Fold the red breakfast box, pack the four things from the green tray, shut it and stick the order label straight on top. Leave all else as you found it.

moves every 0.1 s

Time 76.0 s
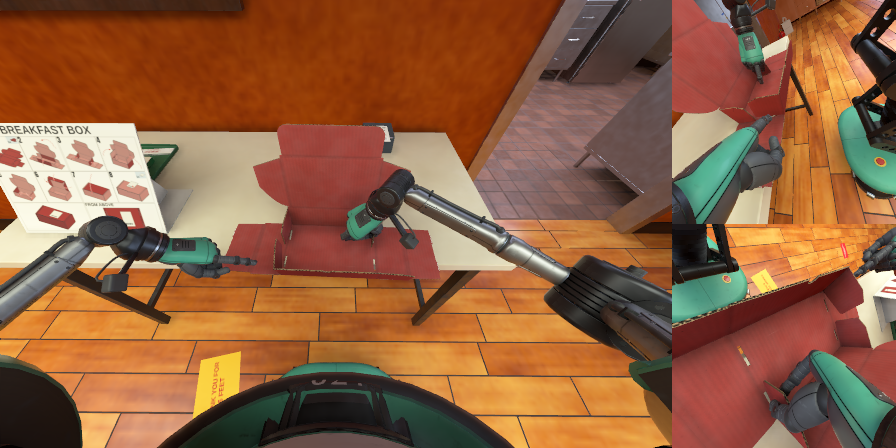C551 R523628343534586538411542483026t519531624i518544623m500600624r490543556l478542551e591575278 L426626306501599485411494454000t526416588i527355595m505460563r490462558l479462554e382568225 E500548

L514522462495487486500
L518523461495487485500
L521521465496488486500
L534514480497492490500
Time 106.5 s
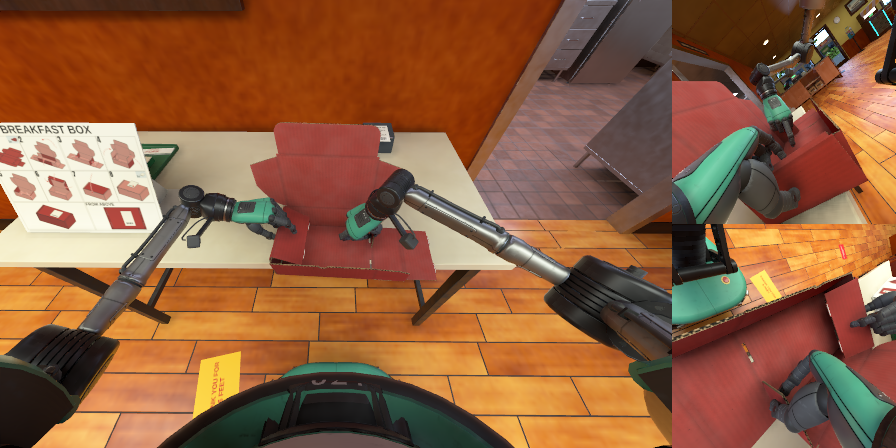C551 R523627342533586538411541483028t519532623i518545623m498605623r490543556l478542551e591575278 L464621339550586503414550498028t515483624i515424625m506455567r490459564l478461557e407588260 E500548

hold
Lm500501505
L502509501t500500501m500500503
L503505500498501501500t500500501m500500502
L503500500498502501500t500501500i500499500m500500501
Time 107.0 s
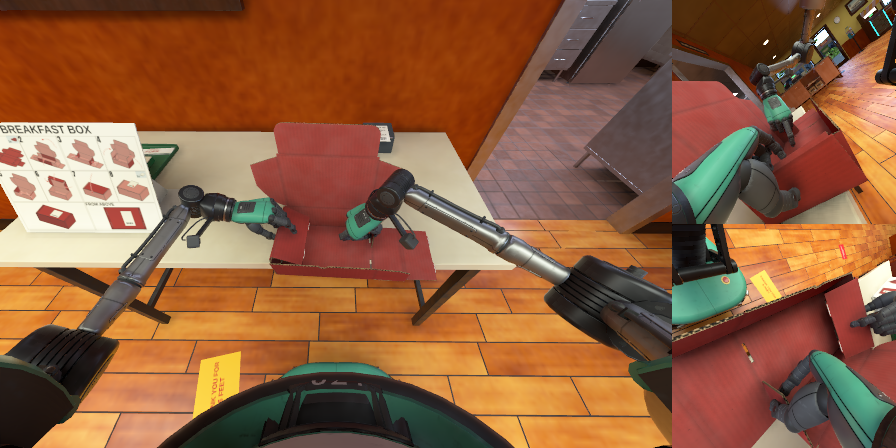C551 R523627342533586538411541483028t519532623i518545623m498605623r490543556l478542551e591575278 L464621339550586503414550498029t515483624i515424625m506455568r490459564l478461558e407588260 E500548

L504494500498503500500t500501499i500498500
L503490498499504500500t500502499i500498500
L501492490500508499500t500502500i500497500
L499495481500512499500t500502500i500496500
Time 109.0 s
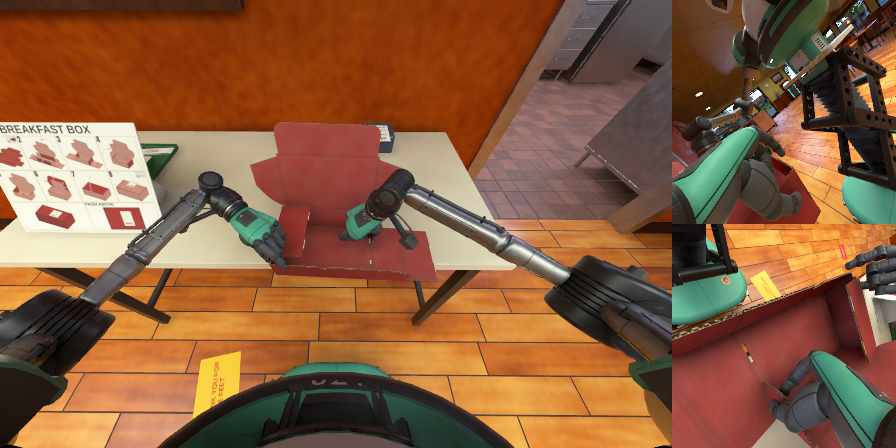C551 R523627342533586538411541483028t519532623i518545623m499605623r490543556l478542551e591575278 L463617315539588471430548553037t515488624i515418625m506455569r490459565l478461558e404580268 E500548

L503508498504499506500e494497496
L504508500504499505500t499497500
L504508501504498505500
L504506502502495504500
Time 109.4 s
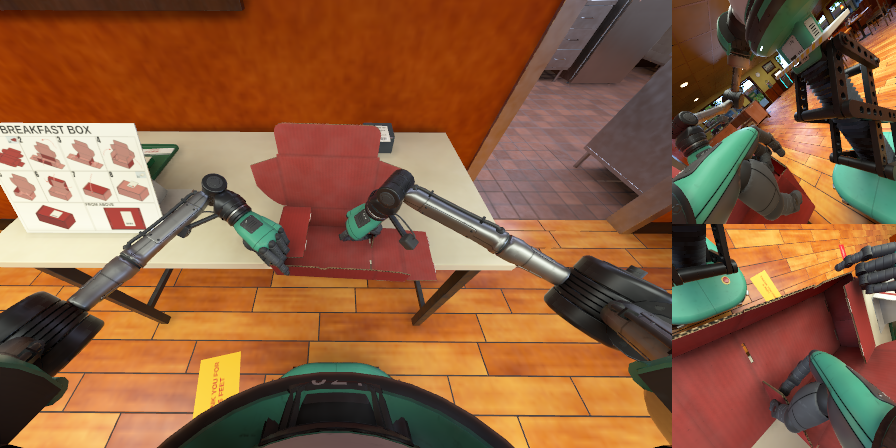C551 R523627342533586538411542483028t519532623i518545623m499605623r490543556l478542551e591575278 L464620315531592477426539555035t516487624i515418625m506455568r490459565l478461558e402580267 E500548

L503503503501491502500t498499500
L503502504500489500500
L503502505499489499500
L503502505499489499500t497500500
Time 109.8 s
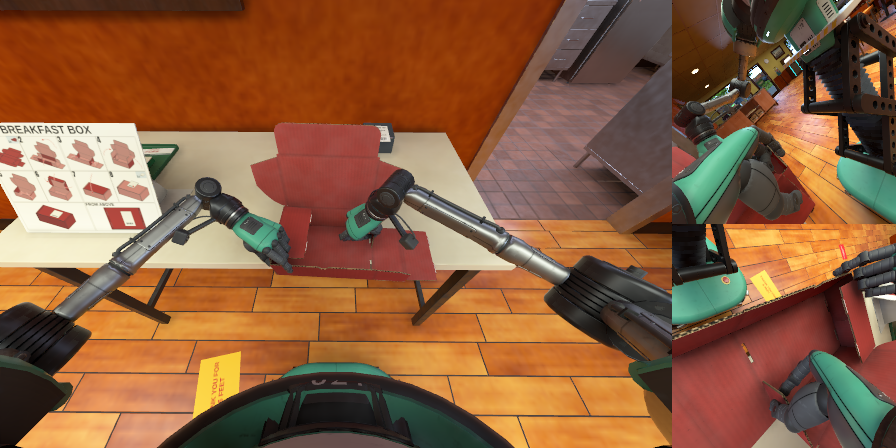C551 R523627342533586538411542483028t519532623i518545623m499605623r490543556l478542551e591575278 L465621316533593482418537544036t516487624i515418625m506455568r490459565l478461558e400580263 E500548

L504502505500490500500
L503502504500493500500i500501500
Lt496499500
hold
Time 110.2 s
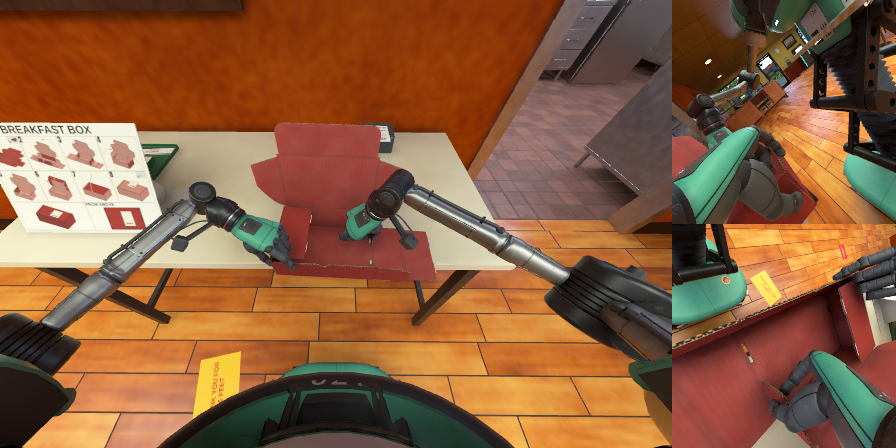C551 R523627342533586538411542483028t519532623i518545623m499605623r490543556l478542551e591575278 L465621317534593486414537536037t516489624i515418625m506455568r490459565l478461558e398580260 E500548

hold
L500501504499502499500t499499500i500505500m500501506r500500502l501500502
L499501504499505498500
L498501505499506498500
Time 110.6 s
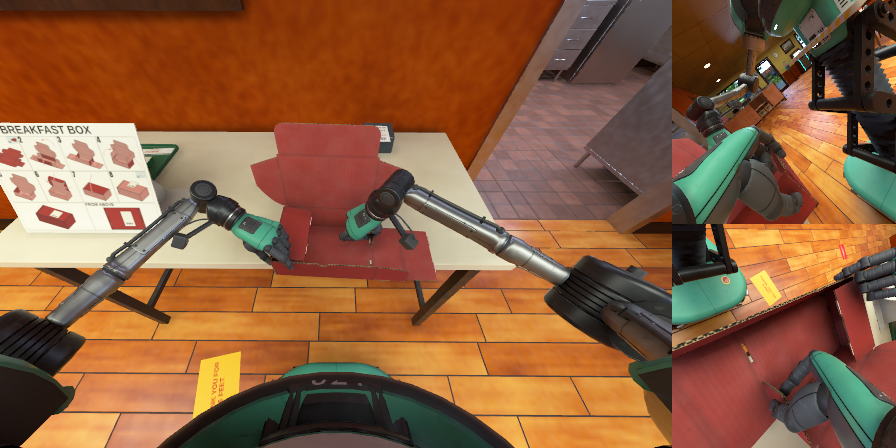C551 R523627342533586538411541483028t519532623i518545623m499605623r490543556l478542551e591575278 L465621317535592484417538540035t515489624i516421625m506456572r490459566l479461560e399580261 E500548

L497500505499506498500i500504500
L497500505499506498500i500505500
L497500505498506498500m500501501
L497501505498505499500i500504500
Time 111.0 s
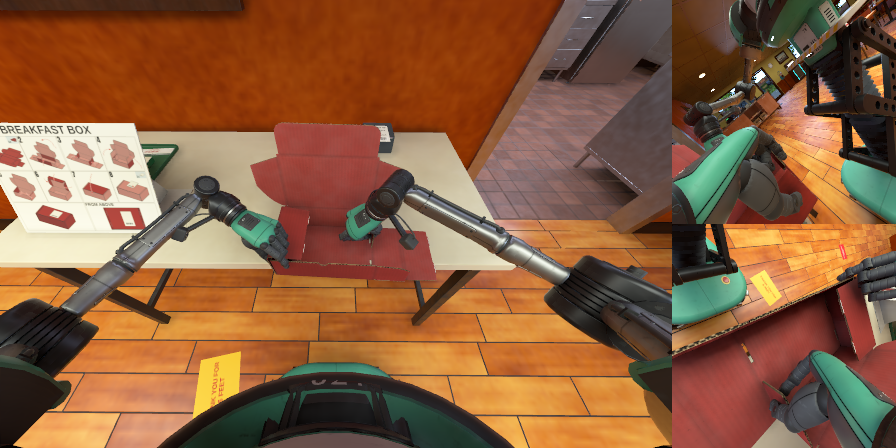C551 R523627342533586538411542483028t519532623i518545623m499605623r490543556l478542551e591575278 L463620318536591479421541545033t515489624i516425625m506456574r490459566l479461560e401580265 E500548

L497501504499505499500t500487499i500510498m500501500r500500498l500500499
L498504503t501474496i502522495m500500497r500500497l500500497
L499508502t502465492i503530490
L501510502m500500497r499500497l501500497
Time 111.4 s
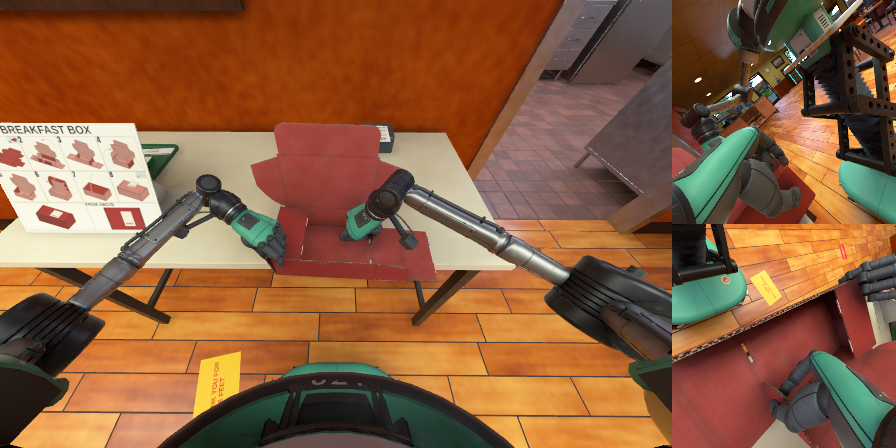C551 R523628342533586538411542483028t519532623i518545623m499605623r490543556l478542551e591575278 L462621318536591478423542549021t516482624i516436623m506455571r491459564l479461557e403580267 E500548

L501512502t502467491i503523491m500500497r499500497l501499497
L502515502t501473494i503518495m500500497
L502518502t500479496i502513497m500500497r500500497l500500498
Lt500485498i501508499m500500498l500500498
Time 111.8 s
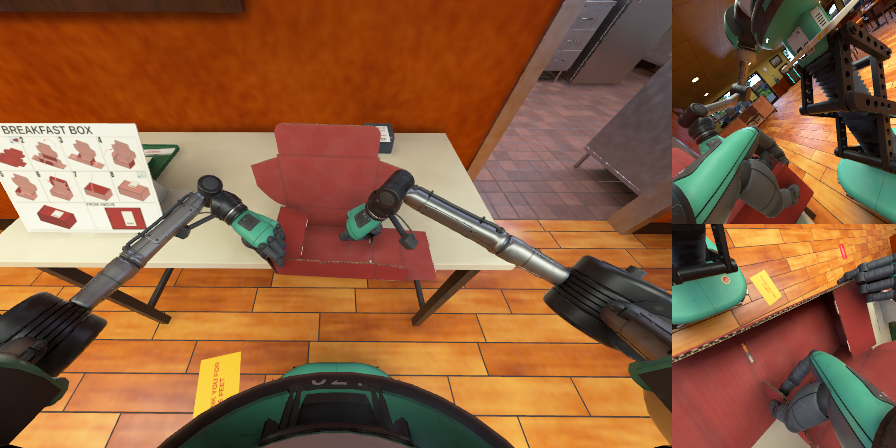C551 R523628343533586538411542483028t519532623i518545623m498605623r490543556l478542551e591575279 L462622319535591479423540550020t517480624i516437624m506451567r490460560l479460554e403580268 E500548

L502516502t500490499i500503499r500499497l500500498
Lt499494500i499500500r500499497l500499498
Lt498496500i499498500
Lt498497500i499497501m500504501r500499499
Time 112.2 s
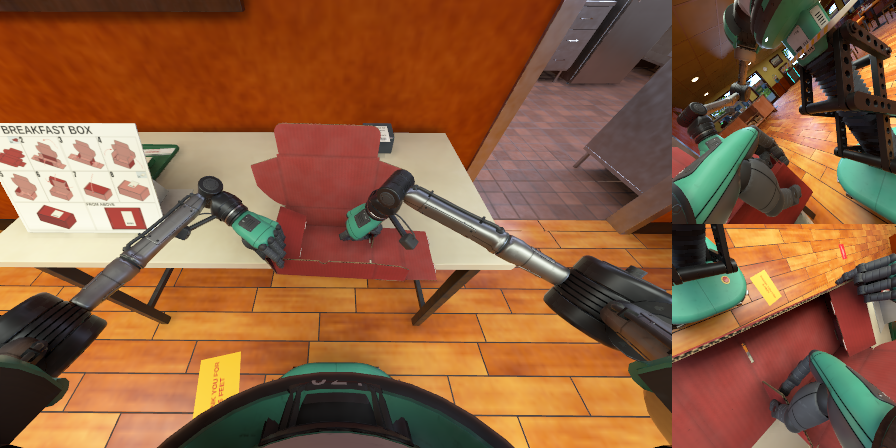C551 R523628343533586538411541483028t519532623i518545623m498605623r490543556l478542551e591575279 L462623319535591479423540549023t518481624i516436624m506450566r490459557l478459552e403580268 E500548

Lt498498500i499496501m500504502r500499501l500500501
Lt498498500i499496501m500505503r500500503l500500502
Lt497498500i499496501m500505503r500501504l501501503
L501513502497500499500t497498500m500505504l501501503
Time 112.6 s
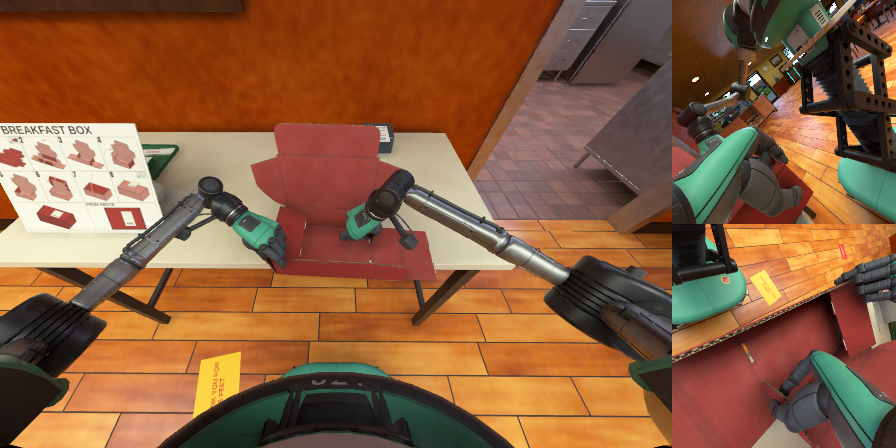C551 R523628343533586538411541483028t519532623i518545623m498605623r490543556l478542551e591575279 L462623319535591480423540549026t518483624i516432625m506452566r490459561l479460555e403580268 E500548

Lt497498500m500505505r500501503l501501503
L502513503t497498500i500498500m500505506
L503513503498500500500r500500502l500500502
L503513502498500501500i500499500m500504507
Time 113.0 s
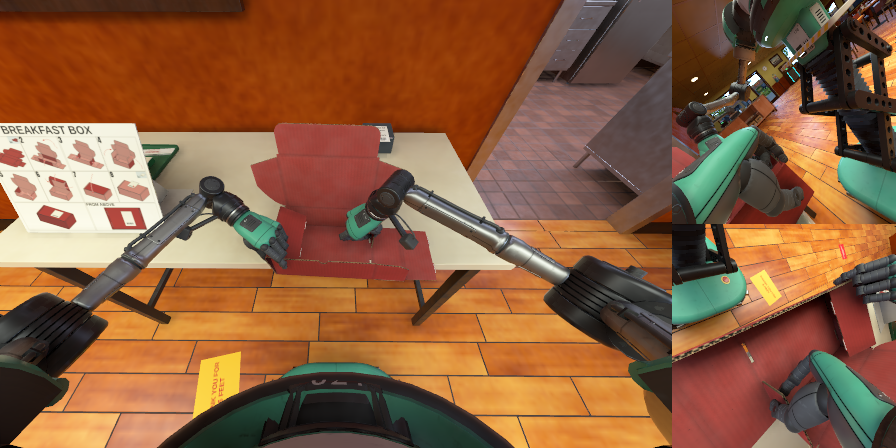C551 R523628343533586538411541483028t519532623i518545623m498605623r490543556l478542551e591575279 L463623319534592480423539550027t520484625i516430625m506453566r490459563l479461557e403580268 E500548

L503513502498500501500t496493499i500503499m500503506
L504512502t496488498i500508498m500503504r500500498l500500498
L505512502498500500500t496483497i501513497m500503501r500500497
Lt497479496i502516496m500502500
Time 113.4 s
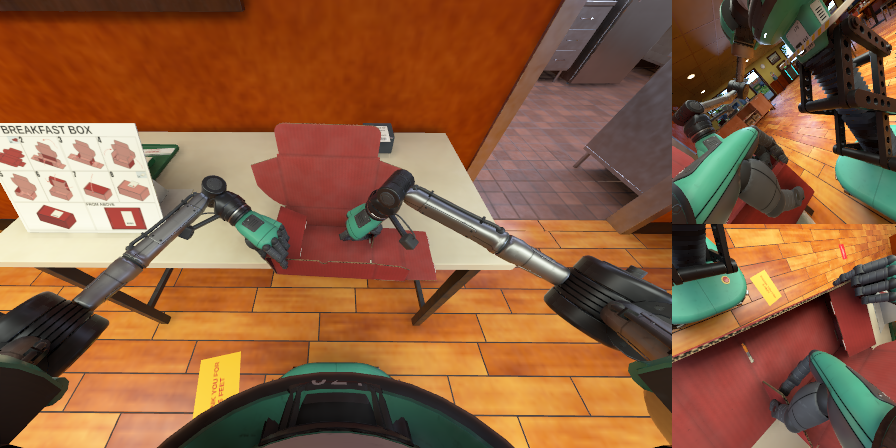C551 R523628343533586538411542483028t519532623i518545623m498605624r490543556l478542551e591575278 L463623319532593480422538550026t520484624i516433624m506453565r490459562l479461556e404580268 E500548

Lt497478496i502515496m500501500r500500497l501499498
L503511502498500499500t496479496i501513496m500501500l501499498
L503511502t496482497i500509497r500500497l501499498
Lt496484498i500507498m500502500r500499497l500500498
Lt496486498i500505499l500500498
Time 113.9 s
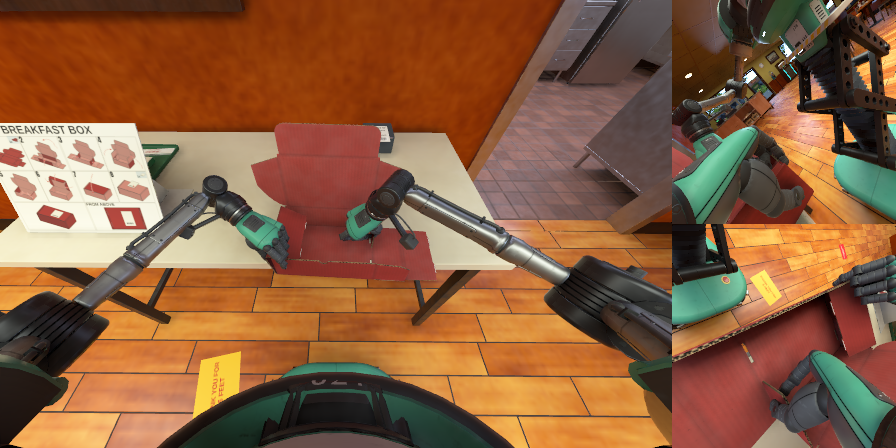C551 R523628343533586538411542483028t519532623i518545623m498605624r490543556l478542551e591575278 L463623319531593481422537551025t520484624i517435624m506452564r490459558l479460553e404580268 E500548

Lt496487498i500504499
L502508502r499499499l500499499
L502505502t495488499i499503499l500499499
L501501502497500497500t495489499
L501498502r500499499l500499499
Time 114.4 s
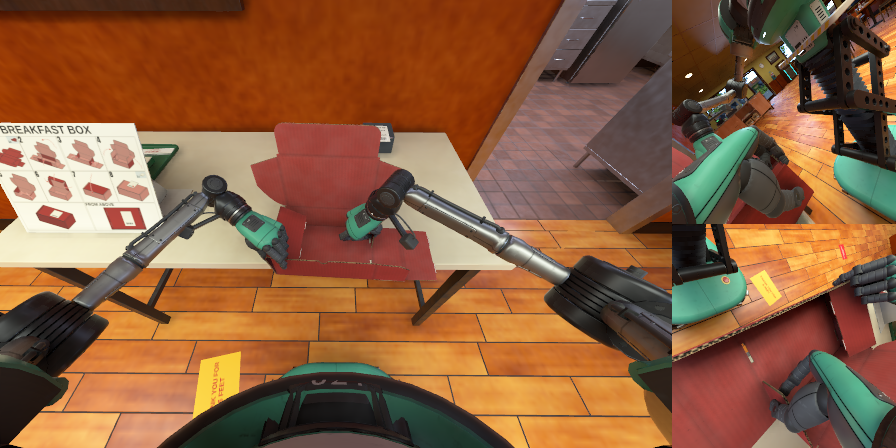C551 R523627342533586538411541483028t519532623i518545623m498605624r490543556l478542551e591575278 L463623318532593480422538550026t520485624i516435624m506452565r490458557l478459551e404580268 E500548

L500496502
L500493502i500503500
Lt497489499i500502500m500502499
Lt498492499i500499500m500502499r500500501l501501501
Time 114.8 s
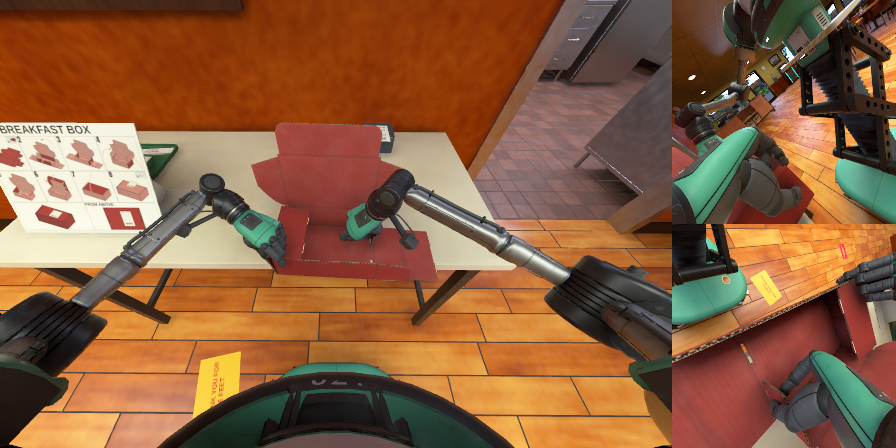C551 R523627342533586538411542483027t519532623i518545623m499603624r490543556l478542551e592575278 L463621318533592478423539550023t518482625i516436625m506453564r490457556l478458551e403580267 E500548

L502501502t498495499i500498500m500502501r500501502l501501502
L502505502t498496499i500497500m500502503r500501503l501501503
L502508502t497497500i499497501m500502504r500501503l500501503
L501511502499500499500i499497501m500502505r500501504l500501503
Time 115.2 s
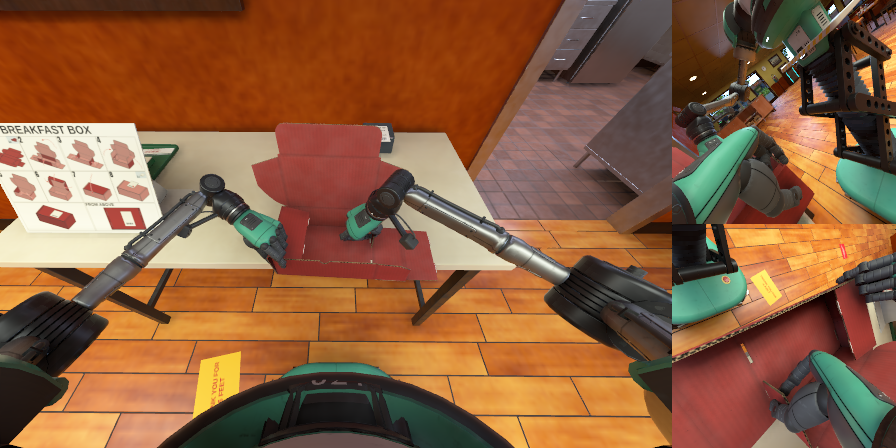C551 R523628342533586538411542483027t519532623i518545623m499604624r490543556l478542551e591575278 L463622319533592479423540550024t518483624i516433625m506455564r490458559l479459553e404580268 E500548

L501513501t497497500m500502506l500501503
L502515501r500501503
L502515501t497498500i500499500m500502507
Lm500502508l501500501
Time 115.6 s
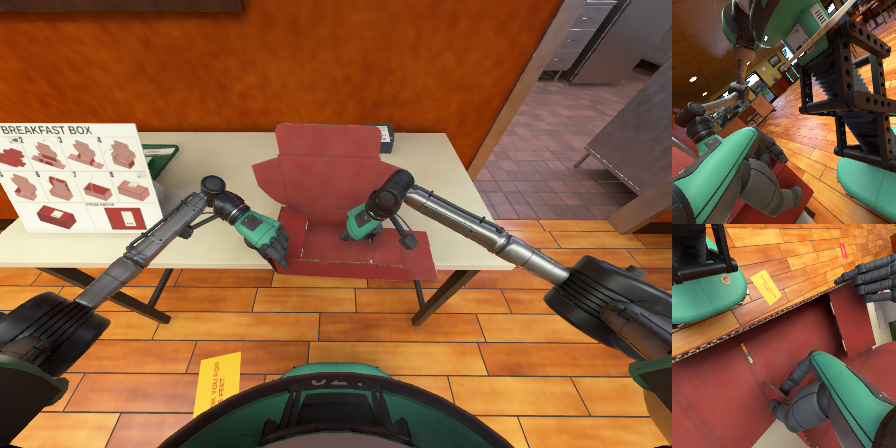C551 R523628343533586538411542483028t519532623i518545623m499604624r490543556l478542551e591575278 L463623319534592480423539550025t518483625i515431625m506454563r490460562l478460556e404581268 E500548

Lr500500501
Lm500502509r500500501l501500501
Lt497495499i500502499m500502508
Lt497493499i500503499m500503506r500500499l500500499
Lt497492499i500505499m500503505r500499498l500500498
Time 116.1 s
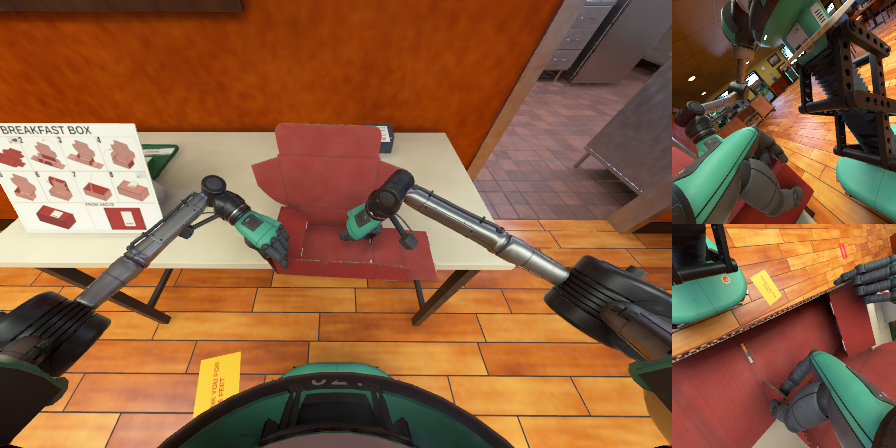C551 R523628343533586538411542483028t519532623i518545623m499604624r490543556l478542551e591575278 L463623319533592480423539550026t519484625i516431625m506454564r490459563l479460556e404581268 E500548

Lt497488498i501508498m500502503r500500497
L500513500498499499500t497483497i501512497m500502501r500500497l500500498
Lt497484497r500500497l500499498
Li501510498m500502500l500499498
Lt497485498i500508498r500499497l501499498
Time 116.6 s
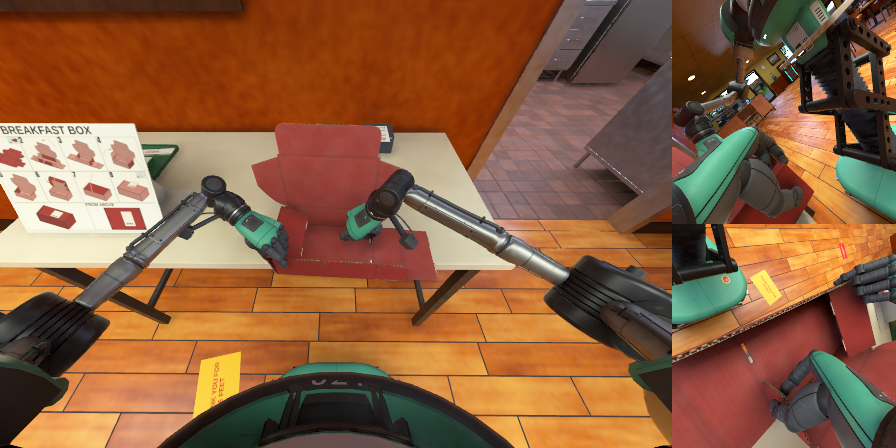C551 R523628343533586538411542483028t519532623i518545623m498604624r490543556l478542551e591575278 L463623319533592480423538550025t519484624i516434624m506452563r490459559l478459554e403581268 E500548

Lt497486498l500499498
Lt497487498i500506498l500499498
Lt497488498i500505499m500502500r499499498
Lt497489499i500504500
Lt497488498i500505499r499499499
hold
Lt497490499i500503499r500499500
Lt497491500i500501500m501503501
Lr500500501l500500501
Lt497490499i500503499
Li500503499m500503501
Lt497491499i500502500
Lt497490499i500503500m500503502l501501500
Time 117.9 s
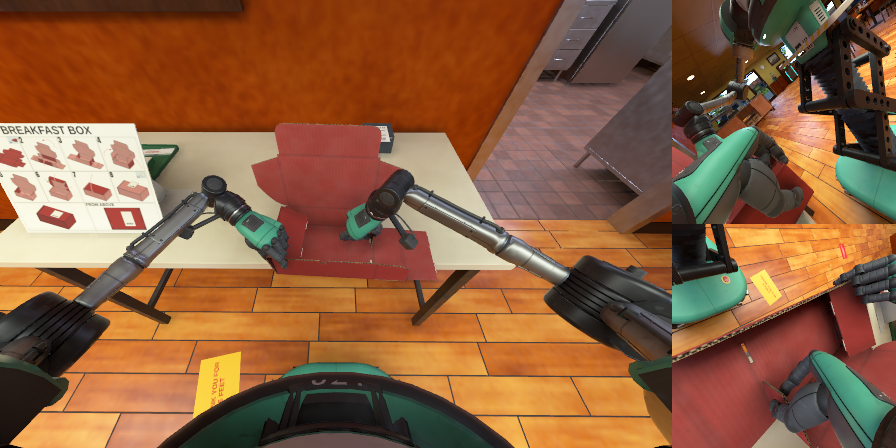C551 R523628343533586538411542483028t519532623i518545623m499604624r490543556l478542551e591575278 L463623319533592480423538551026t519484624i516434625m506453563r490458557l478459552e404581268 E500548

Lt497486498i500506498m500503501l501500500
Lt497488499i500505499r500499499l501500499
Lt497490499i500503499m500502500
hold
hold
Lm500503501
Lt497489499
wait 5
Lm501502500
hold
hold
hold
Li500504499
hold
Lt497488498r500500499
hold
hold
hold
Lt497487499i500505499
hold
hold
hold
Lt497489498i500504499
Lt497489499i500503500
Lt497490499i500502500
Lr500500501
Lt496491499i499501499m500503501
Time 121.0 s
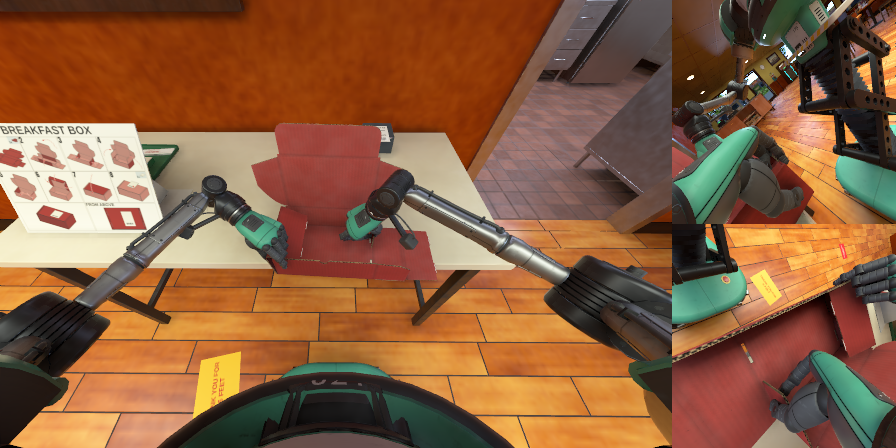C551 R523628343533586538411542483028t519532623i518545623m498604624r490543556l478542551e591575278 L463623319533592480423538551026t519484624i516434625m506452563r490457556l478458551e404581268 E500548

Lt496493500i499500500m500503502r500501502l500501501
Lt496494500i499499500m500503503r500501502l500501502
Lt497491499i500502500m500503504r500501502l500501502
Lt497490499i500503499m500503503r500500501
Lt497491499i500502499
Lt497492499
hold
Lt497488498i500505499m500503502r500500499l501499499
Lt497486498i500507499m500502501r500499498
Lt497485498i500508498m500502500l500499498
hold
Lt497487499i500505499r500499499
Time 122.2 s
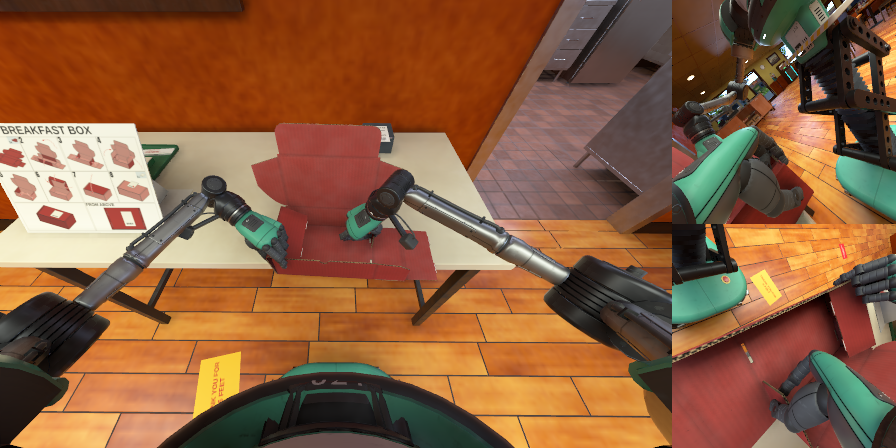C551 R523628343533586538411542483028t519532623i518545623m498604624r490543556l478542551e591575278 L463623319533592480423538551026t519484624i516434624m506453563r490457556l478458551e403581268 E500548

Lt497488498i500503499
Lt497489499i500502500
Lt497491499i500501500
Lm501503501r499501500
Ll501500501
Lt496492499m500503502r500501501
Li499501500m500503503r500501502
Li499500500l500501501
Ll500501501
Lm500503504r500500501l500501501
Lt497493500l501500501
Lr500500501l501500501
hold
Lm500503505r500500501l500500501
Lt496494499i499499500
Lt496495499r500501501l500500501
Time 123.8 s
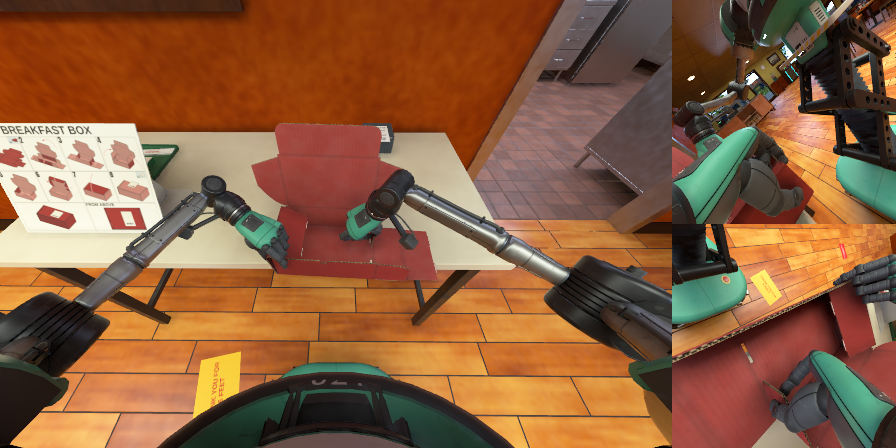C551 R523628343533586538411542483028t519532623i518545623m499604624r490543556l478542551e591575278 L463623319533592480423538550026t519484624i516433625m506453563r490459561l478460555e404581268 E500548

Lm500503506r500501502l501501501
Lt497494500i500501500
Lt497491499i500503499m500503505r500499500
Lt497490499i500504499m500503503r500499498l500499499
Lt497491499i500503499l500499498
Lm501502502r500499497
Ll500499498
Lt497490499
Lt497489498i500504499m500502501r500500498
Lt497488498m500502500l500500499
Lr500499498
Lt497487498i500505499
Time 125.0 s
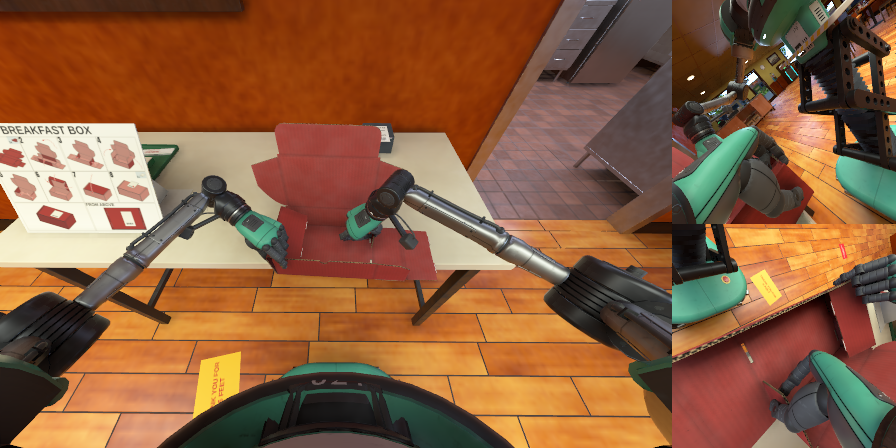C551 R523628343533586538411542483028t519532623i518545623m498604624r490543556l478542551e591575278 L463623319533592480423538551026t519484624i516434624m506453563r490457556l478459552e403581268 E500548

Lt497486498i500506499l500499499
hold
Li500505499
Lt497488499i500503499m500502500
Lt497490499i500502499
Lt496491499i499501500m500503501r500501501l501501501
Lm500503502
Lt497488498i500504499
Li500503499m500502501
Lt497491499i500502499
Li500501500m501503502
Lt497489499i500503499
Lt497486499i500506499m500503501
Lt497486498r499499499l500499499
Lm500502500
Lt497488498i500504499
Lt497490499i500502500
Lt497491499i499500500m500503501l501501501
Lt496492500m500503502r500501501
Lt496493500i499499500m500503503r500501502l501501502
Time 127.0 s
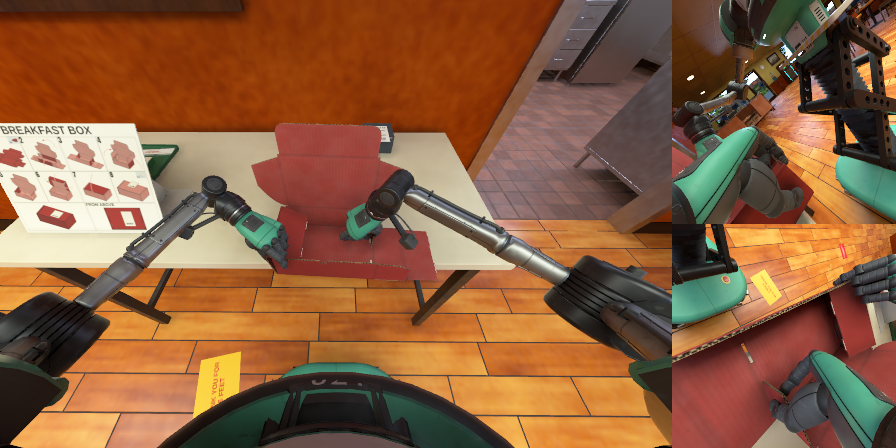C551 R523628343533586538411542483028t519532623i518545623m498604624r490543556l478542551e591575278 L463623319533592480423538551026t519485625i516434625m506453563r490458557l479459552e403581268 E500548

Lt496494500i500498500m500503505r500501503l501501503
Lr500501503
Lm500503506r500501503l500501502
Lt497492499i500502500
Lt497489498i500505499m500503504r500500499l500500499
Lm501502502r500499497l501499498
Lt497490499i500503499m501502501
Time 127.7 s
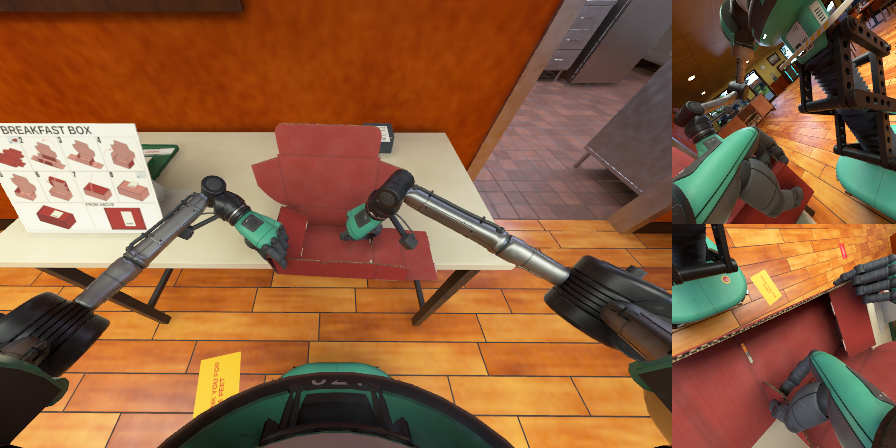C551 R523628343533586538411542483028t519532623i518545623m498604624r490543556l478542551e591575278 L463623319533592480423538550025t519484624i516434625m506453563r490458559l478460553e403581268 E500548

Lt497491499r500499498l500499498
hold
Lt497489499i500503500
Lt497487498i500504499m500502501r500500499
Li500505499m500502500r500499499l500499499
Lt497489499i500503499
Lt496490499i499502500
Lt496491499i499501500m500503501l501500500
Lm500503502r500501501l501501501
Lt496492500i499500500
Lt496493500i499499500m500503504r500501502l501501502
Lt496494500i499498500m500503505r500501503l501501502
Lt496495499i499497500m500503506r500501503l500501503
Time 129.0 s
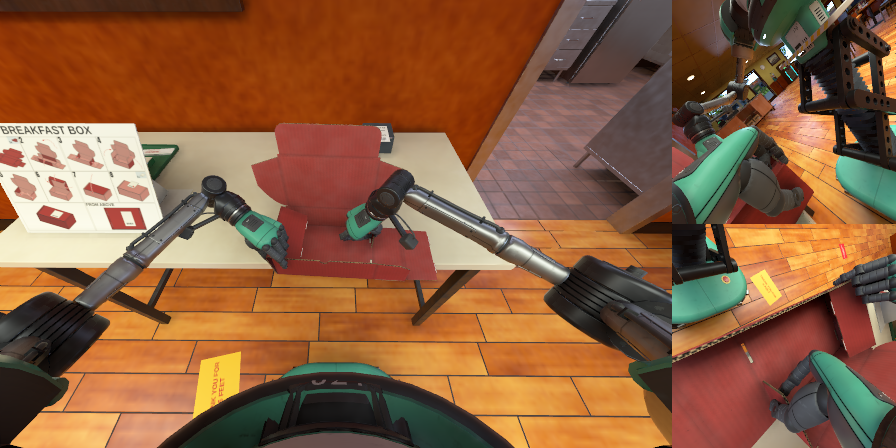C551 R523628343533586538411542483028t519532623i518545623m499604624r490543556l478542551e591575278 L463623319533592480423538551026t519485625i516433625m506453563r490458559l479460554e404581268 E500548

Lm500503507r500501503l500501503
Li500499500r500501503
Lt497491499i500502499r500500501
Lt497487498i501507498m500503504r500499498l500499499
Lt497485498i501509498m500502502r500500497l501499498
Lt497483498i501510498m501502501r500500497
Lt497483497m501502500r500499497l501499498
Lt497484497i500507498r500499497l500500498
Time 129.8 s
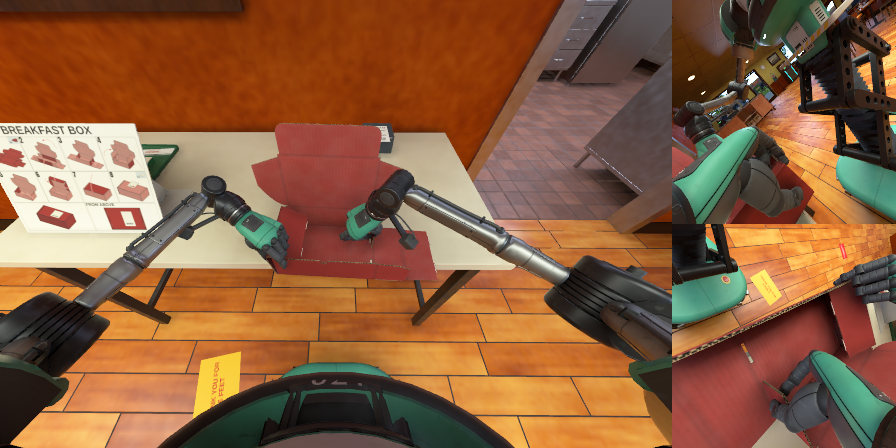C551 R523628343533586538411542483028t519532623i518545623m498604624r490543556l478542551e591575278 L463623319533592480423538550025t519484625i517435624m506453563r490459559l479459554e403581268 E500548

Lt497487498i500504499m500502500l500500498
Lt496490499i499502500r499499498l500499498
Lt496491499i499501500l500499499
Li499500500m500503502r499500500
Lt496493499i500499500m500503503r500500502l500501501
Lt496494499i500498500m500503504r500501503l501501502
Lm500503505r500501503l501501503
Lt497491499i500501499
Lt497487499i500506499m500503503l500500501
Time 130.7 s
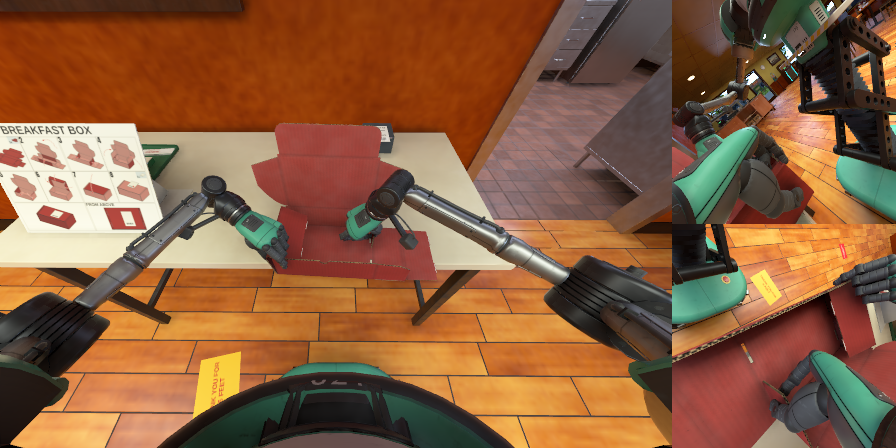C551 R523628343533586538411542483028t519532623i518545623m498604624r490543556l478542551e591575278 L463623319533592480423538550025t519484624i516434624m506453563r490459560l479459554e403581268 E500548

Lt497483498i500509498m500502502r500499498l500499498
Lt497481497i501511497m500502501
Lt497483498i501508498m501502500r500499497
Lt497487498i500505499r500499498l500500498
Lt497489499i500503500r500499498
Lt496490499i499501500
Lt496492499i499500500m500503501r500500501l501500501
Lt496493499i499499500m500503503r500501502l501500502
Lt496494499i499498500m500503504r500501503l501501503
Lt496495499i499498500m500503505r500501503l500501503
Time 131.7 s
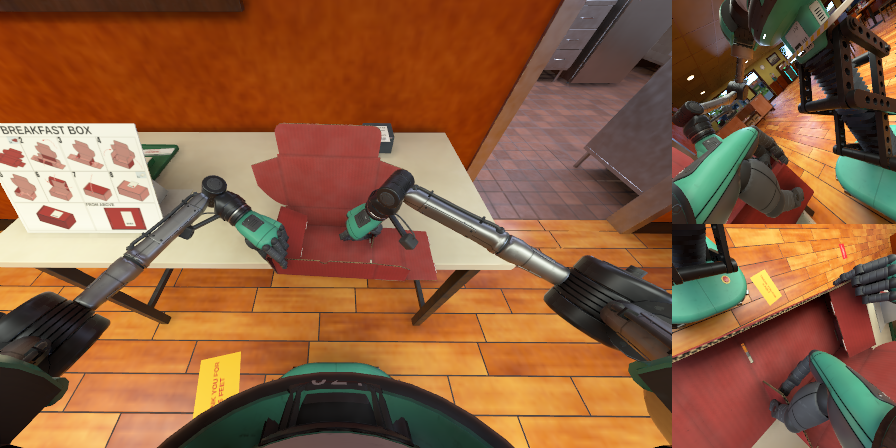C551 R523628343533586538411542483028t519532623i518545623m498604624r490543556l478542551e591575278 L463623319533592480423538551026t519485624i516433625m506453563r490458559l479459553e404581268 E500548

Lt496493499i500499500m500503506r500501503
Lt496490499i500503499m500503505r500501501
Lt497486498i501507498m500502503r500500499l501500499
Lt497485498i501508498m500502501r500499497l501499498
hold
Li500506499m500502500r500499497l500499498
hold
Lt497486498i500505499l500499498
Lt497488498i500503499
Lt496489499i499502500
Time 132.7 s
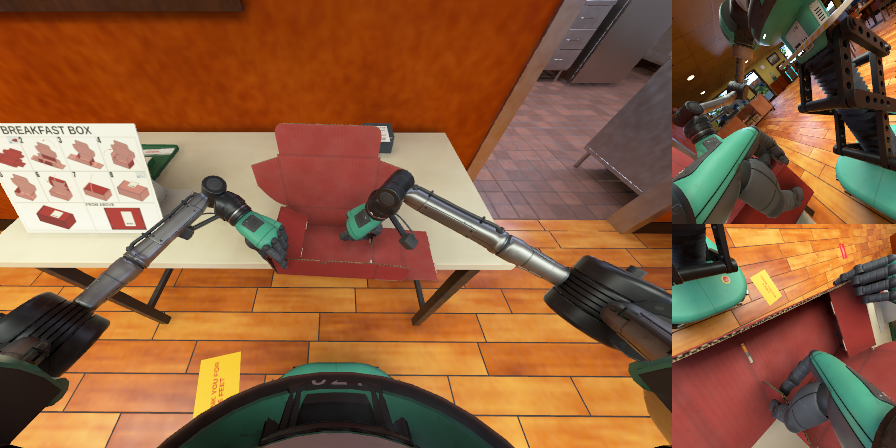C551 R523628343533586538411542483028t519532623i518545623m498604624r490543556l478542551e591575278 L463623319533592480423538551026t519485624i516435625m506453562r490458556l478458551e403581268 E500548

Lt496491499i499500500
Lm501503502r500500501l500501501
Lt497492500i500499500l500501502
Lt496493500m500503504r500501502l501501503
Lm500503505r500501503
Lt496492499l501501502
Li499501500
Lm500503504
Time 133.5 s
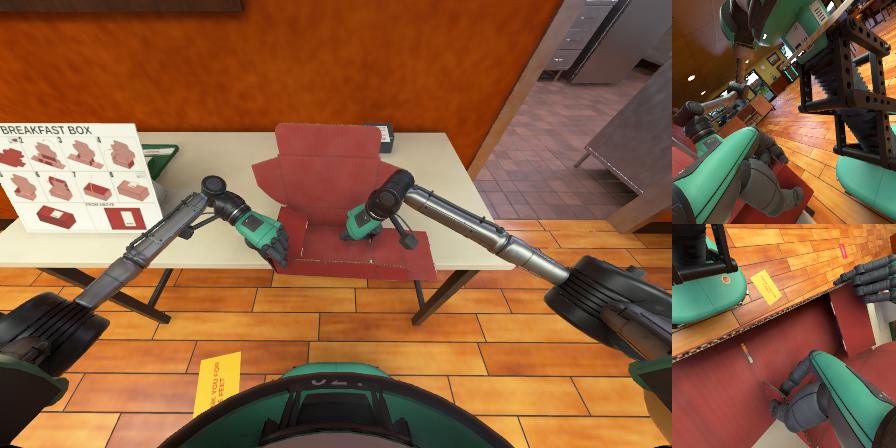C551 R523628343533586538411542483028t519532623i518545623m498604624r490543556l478542551e591575278 L463623319533592480423539550026t519485624i516433625m506453563r490459560l479460555e403581268 E500548

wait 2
Lt496494499i500499500
Lt496495499m500503505r500500501
Li499498500m500503506l500500501
Lt496493500i499501500
Lt497489499i500504499m500503504r500500499l500500499
Lt497487499i501506499m501502502r500499497l500499498
Lt496489499i500504499m501502501
Lt497491499i500502500l500499498
Lt496492499i499500500
Lt496493499i499499500m500503503r499500500l501500500
Lt496494499i499498500m500503504r500501502l501501502
Lt496495499m500503506r500501503l501501503
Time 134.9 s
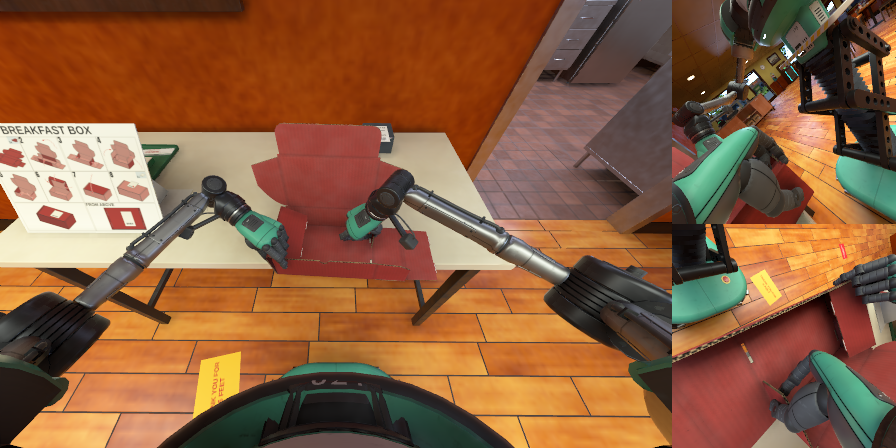C551 R523628343533586538411542483028t519532623i518545623m498604624r490543556l478542551e591575278 L463623319533592480423538551026t519485625i516433625m506453563r490458558l479459553e404581268 E500548

Lt496493499i499500500
Lt496490499i500503499m500503505l500500501
Lt496488499i500505499m500502503r500499498l500499498
Lm500502501
Lr500500497
Lt496489498i500503499m500502500r499499497l500499498
Lt496491499i500501500m500502501
Lt496492499m500503502r500499500
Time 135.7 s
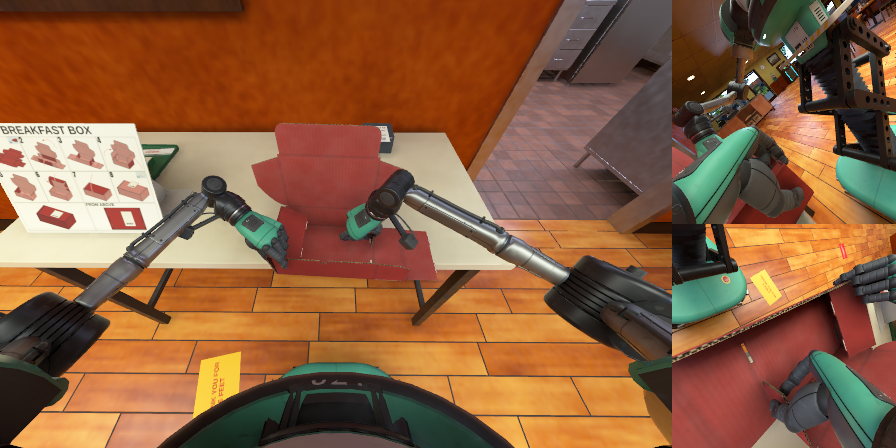C551 R523628343533586538411542483028t519532623i518545623m498604624r490543556l478542551e591575278 L463623319533592480423538551026t519485624i516434625m506453563r490458558l478459553e404581268 E500548

Lt496491499m500503503r500501501l500501501
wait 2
L499509501t496492499
L499506500497500498500t496494499i499497500m500502504r500500502l501500501
L500502500497501498500t496500500i499490501m501504506r500501504l501502503
L500499499t496504500i499485501m500503510l500501503
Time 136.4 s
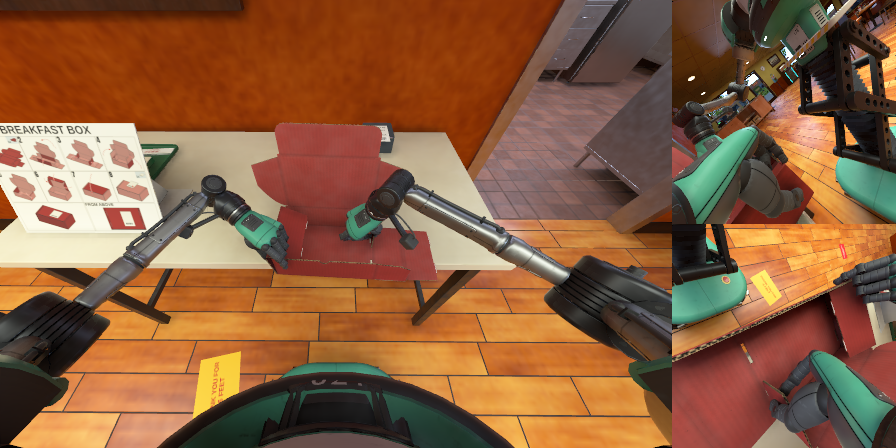C551 R523627342533586538411542483027t519532623i518544623m499603624r490543556l478542551e591575278 L463622318533592479423539551029t518486625i515428625m506455565r490459561l479460555e404581267 E500548

L501497499t496504500i499486500m500503510l501502504
L501496499499501499500t497503500m500501509r500500502
L501496500t497501500i500497500m500501506r500500502l501501503
L501498500m500500505r500500502
